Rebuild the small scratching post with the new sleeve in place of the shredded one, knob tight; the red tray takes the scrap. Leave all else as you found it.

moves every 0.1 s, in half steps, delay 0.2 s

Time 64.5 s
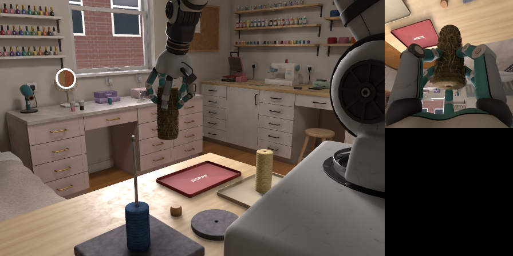C514 R486536481481592534413468538055t500465646i535489646m521528646r479530646l469490646e541432385

R529564594499512498500
R529564594499510498500
R527564594502510499500
R527566594502510499500
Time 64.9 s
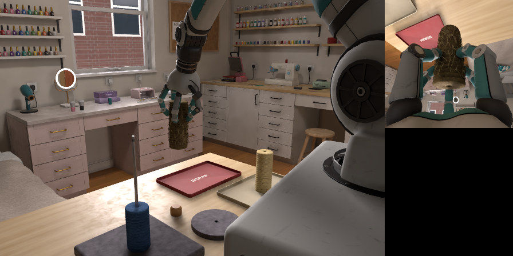C514 R492549500485593535417469546055t500465646i535489646m521528646r479530646l469490646e538443401

R527566594500510500500
R526572590500508500500
R524580585500508500500
R518590574502506499500
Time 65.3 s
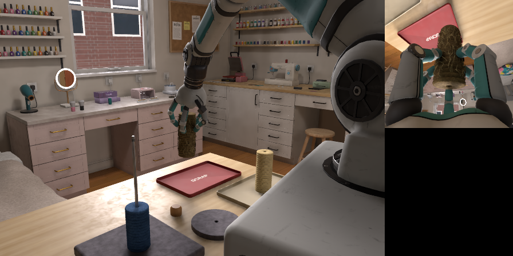C514 R499563519487593535420469552055t500465646i535489646m521528646r479530646l469490646e537459416

R514598560502506499500
R507598544
R503590530m485483490l519509491
R500570519
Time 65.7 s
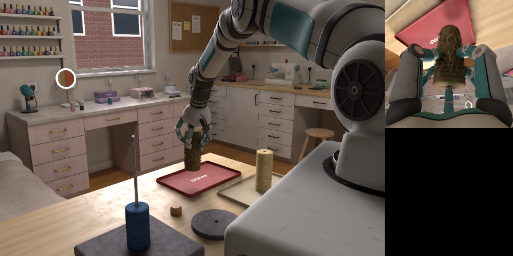C514 R503582531489593535422470555055t500465646i535489646m521528646r479530646l469490646e537479427

R498552513
R497538509
R499528509
R499518509
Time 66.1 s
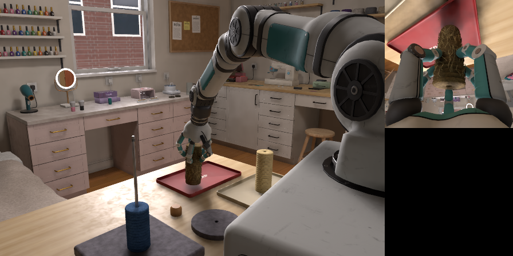C514 R503595534489593536422469555055t500465646i535489646m520528646r479530646l469490646e537492430

hold
hold
Rt500513495i482505493m489486493r511484493l515507494
R499504509500502500500t500505498i494502498m496495498r504494498l505502498
Rt500499500i501500500m500501500r500500501l499500500
